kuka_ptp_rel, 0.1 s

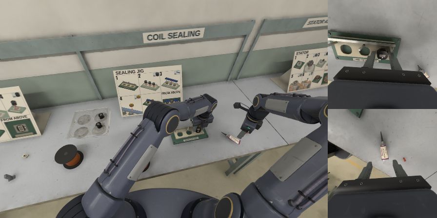R joints 28 29 4 95 -26 50 -62, 443 -415 107, 0 0 -100, 80 -60 0, 60. L joints -41 83 -2 45 -14 66 62, 505 -207 43, 0 0 -100, 23 -97 0, 41. Torso joints 530. Base. Head 0 49. Camera 52 -3 741, 66 0 -75, 0 -100 0

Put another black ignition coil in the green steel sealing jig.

L: PTP_REL {A1 0.08, A2 -2.97, A3 -0.15, A4 2.77, A5 0.46, A6 -0.08, A7 1.05}
